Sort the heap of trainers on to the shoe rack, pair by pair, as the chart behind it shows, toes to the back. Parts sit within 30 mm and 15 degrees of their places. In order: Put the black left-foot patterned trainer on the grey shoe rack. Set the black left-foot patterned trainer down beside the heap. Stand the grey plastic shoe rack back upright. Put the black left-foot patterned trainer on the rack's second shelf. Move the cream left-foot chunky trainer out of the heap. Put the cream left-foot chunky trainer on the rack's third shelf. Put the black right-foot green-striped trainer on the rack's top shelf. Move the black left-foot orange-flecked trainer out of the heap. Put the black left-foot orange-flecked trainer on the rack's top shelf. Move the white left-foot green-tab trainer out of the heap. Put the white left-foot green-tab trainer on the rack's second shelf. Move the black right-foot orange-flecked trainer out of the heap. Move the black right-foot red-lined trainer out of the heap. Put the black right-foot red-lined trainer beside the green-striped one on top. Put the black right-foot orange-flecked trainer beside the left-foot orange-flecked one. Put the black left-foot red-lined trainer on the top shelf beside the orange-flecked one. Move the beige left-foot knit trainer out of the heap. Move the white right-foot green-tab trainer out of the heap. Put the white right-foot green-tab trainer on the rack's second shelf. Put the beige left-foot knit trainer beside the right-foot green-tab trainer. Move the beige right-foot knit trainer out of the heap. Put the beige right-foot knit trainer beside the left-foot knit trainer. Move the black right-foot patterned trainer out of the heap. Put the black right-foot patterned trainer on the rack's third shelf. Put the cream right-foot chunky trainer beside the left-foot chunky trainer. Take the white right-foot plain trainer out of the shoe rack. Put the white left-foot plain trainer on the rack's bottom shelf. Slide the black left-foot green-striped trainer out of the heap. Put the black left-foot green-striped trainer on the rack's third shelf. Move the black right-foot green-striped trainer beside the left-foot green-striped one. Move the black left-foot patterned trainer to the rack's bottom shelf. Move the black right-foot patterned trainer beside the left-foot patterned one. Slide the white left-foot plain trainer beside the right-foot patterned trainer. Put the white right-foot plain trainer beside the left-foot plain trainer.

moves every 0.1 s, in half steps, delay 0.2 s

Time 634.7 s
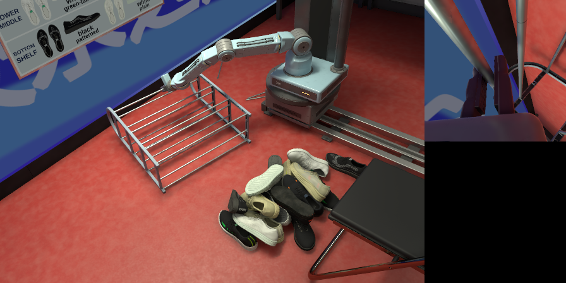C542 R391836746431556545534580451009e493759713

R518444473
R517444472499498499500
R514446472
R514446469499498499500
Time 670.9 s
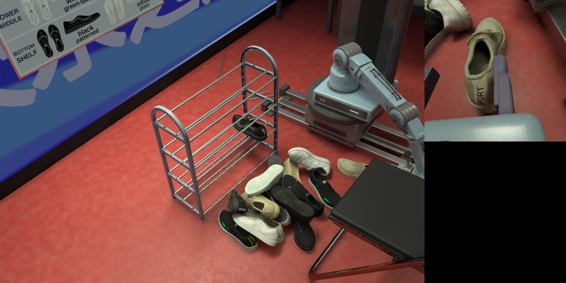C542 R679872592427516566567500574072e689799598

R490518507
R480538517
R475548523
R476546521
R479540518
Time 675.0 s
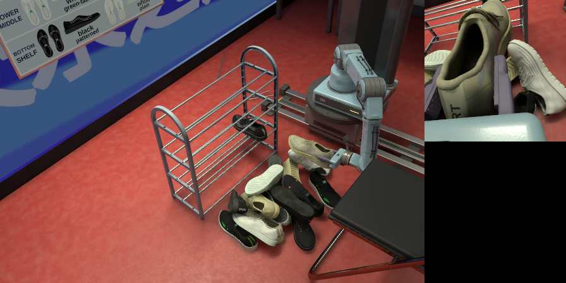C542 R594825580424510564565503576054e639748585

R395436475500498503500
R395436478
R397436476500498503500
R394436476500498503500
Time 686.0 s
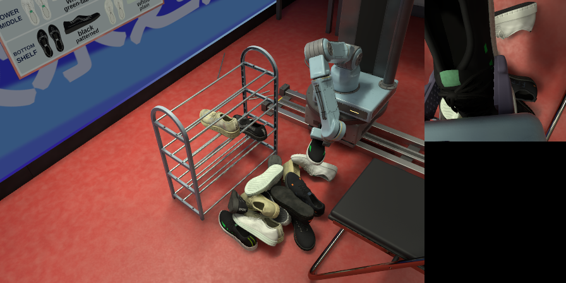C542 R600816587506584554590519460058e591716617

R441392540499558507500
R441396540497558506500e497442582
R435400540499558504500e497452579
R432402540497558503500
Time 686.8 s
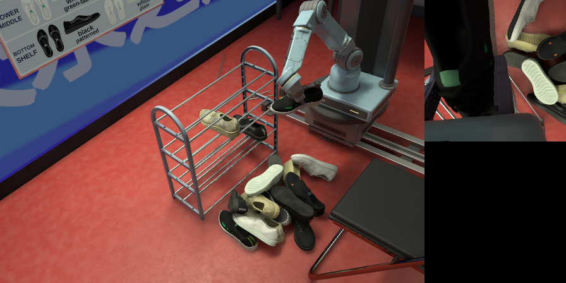C542 R572768605541587528520521404058e591688654

R418420545490556499500
R412422548487556499500
R410430551487554499500
R407434554486554497500
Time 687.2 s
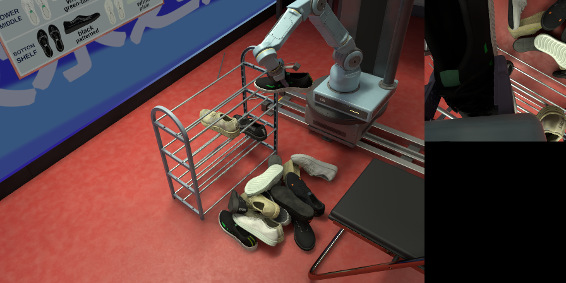C542 R554750615548587502478515404058e590685665

R407444557484550496500e469514548
R410456560483548497500
R427478551487536499500
R448494538490524499500
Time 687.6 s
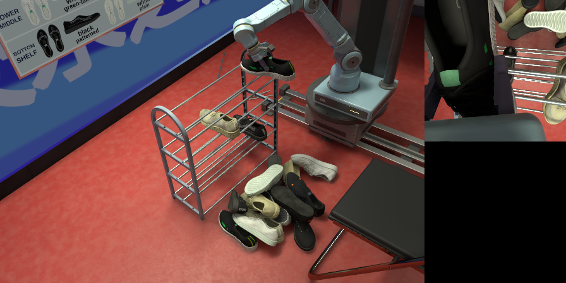C542 R534737627546585474443505418058e584688675

R473502521494512500500
hold
R501500499
hold
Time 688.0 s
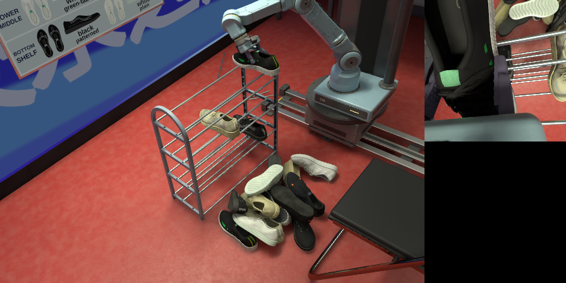C542 R525735634541583461430500428058e582689678

hold
R500500500501500499500
R496506504
R486518511499500499500
R476532521497500497500
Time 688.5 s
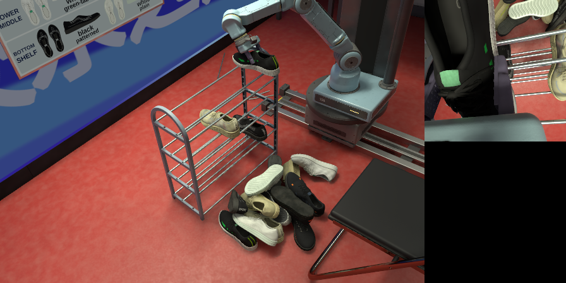C542 R525736634541583462430501428058e581690678

R466544531
R462552538
R460554540
R468548533
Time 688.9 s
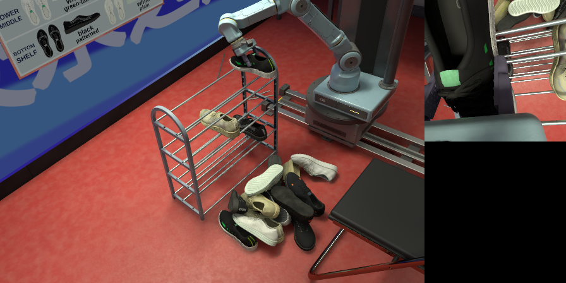C542 R519743639542582460431501428058e575695681

R476538524
R487530513499500499500
R496526504497500497500
R500520500497502497514
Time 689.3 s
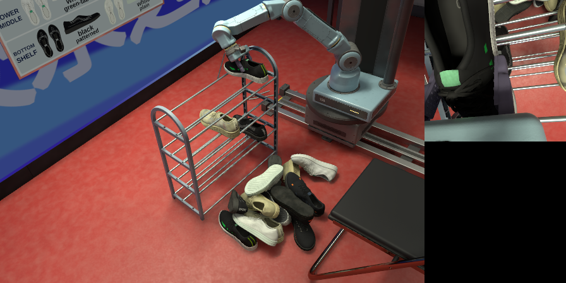C542 R513753646542582460431501428058e570700683

R501510499
hold
hold
hold
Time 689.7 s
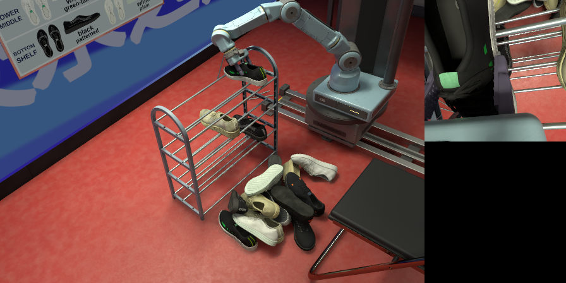C542 R513757646543580459430500429070e569701683

hold
R500500500
R497500497
R496502496
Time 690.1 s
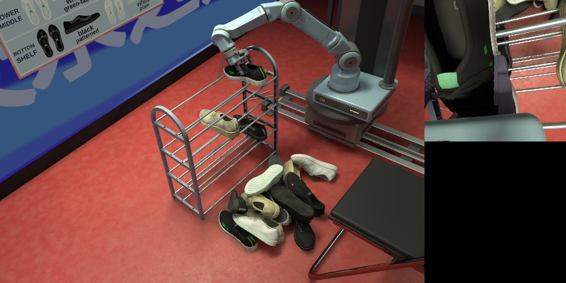C542 R513757646543580459430501429072e569701683

hold
hold
R500498500
hold
R494488506
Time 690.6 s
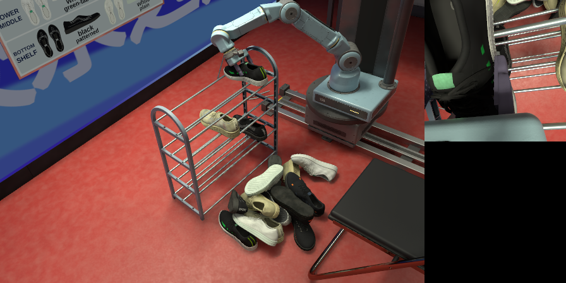C542 R512757645543580459430501429072e569702683

R482470516
R472448526
R466434531500498500500
R489428511503498500500
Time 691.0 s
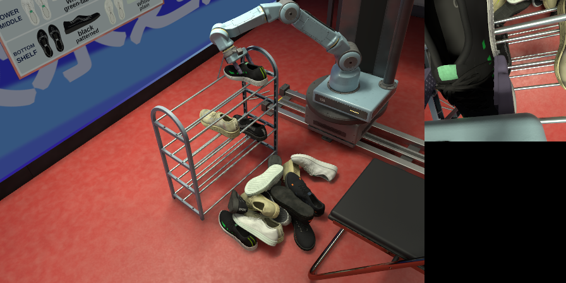C542 R509752647543580459430501429072e567704684

R528432472508496500500
R562450435514494500500
R578482416518494499500
R579512409520494500500e555452453
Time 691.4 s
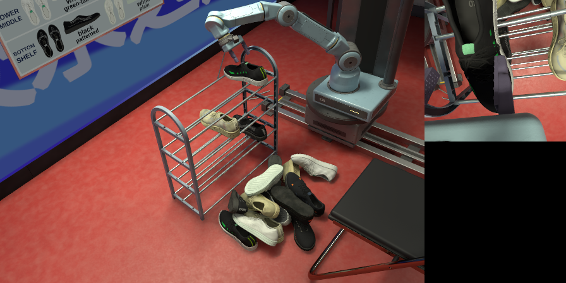C542 R511738646544582463432504427072e570700679

R575536408520494503500
R566556411518496504500
R561568414517496506500
R555578419516498507500
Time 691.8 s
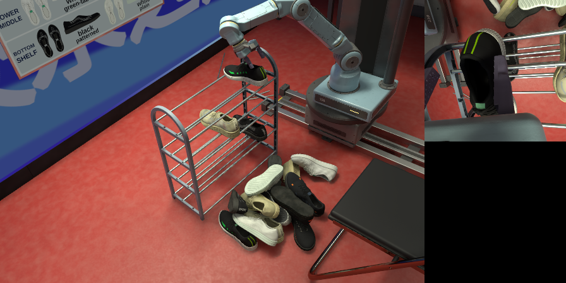C542 R527742626544587478435514426072e580692668

R551586424513498507500
R545592426511500508500
R542596426511500508500
R541598431510500510500
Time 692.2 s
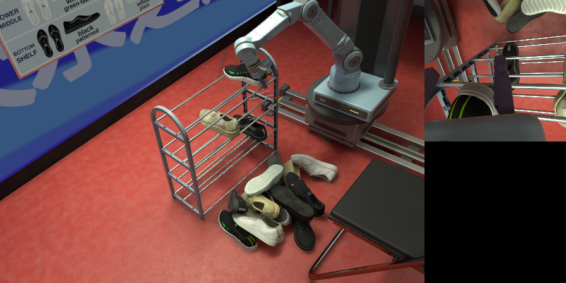C542 R538757611541590487435519426072e584691660

R537600435507502510500
R535602436507502510500e491534446
R534606438507502510500
R531608438504502510500
